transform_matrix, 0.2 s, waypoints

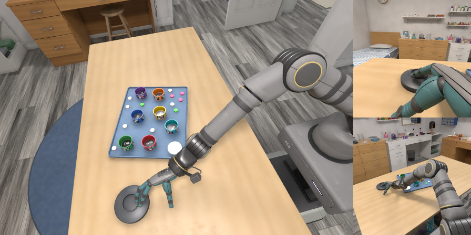R 670 44 24, 31 66 -68, 95 -28 17, 81, tips 13 -6 105, 20 85 106, 5 98 104. Base. Camera 598 167 606, -8 -58 -81, -97 22 -6
matrix: 0.078 0.946 0.313 0.670 0.698 -0.276 0.661 0.044 0.712 0.167 -0.682 0.024; gripper: 0.081; thumb: 0.013 -0.006 0.105; index: 0.020 0.085 0.106; middle: 0.005 0.098 0.104
base: 0.000 0.000 0.000

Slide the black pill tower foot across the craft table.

matrix: 0.080 0.952 0.294 0.615 0.702 -0.263 0.662 0.048 0.708 0.154 -0.690 0.021; gripper: 0.072; thumb: 0.013 -0.006 0.104; middle: 0.000 0.079 0.106
